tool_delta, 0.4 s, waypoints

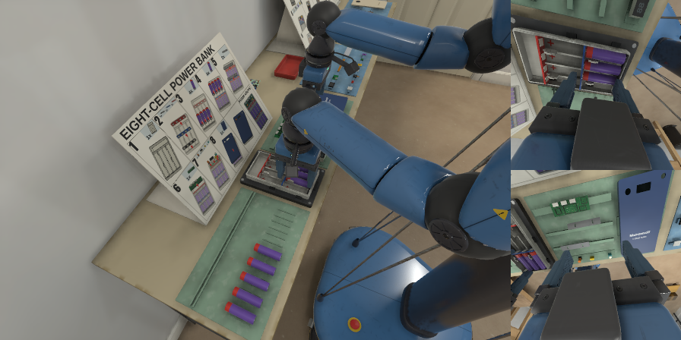R 133 522 643, 0 100 0, 42 0 91, 94. L 65 581 422, 0 100 0, 90 0 -43, 69. Base. Camera 626, -5 79 61, 100 7 0

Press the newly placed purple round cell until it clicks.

R500500500 L501494506500500500500 B500500500
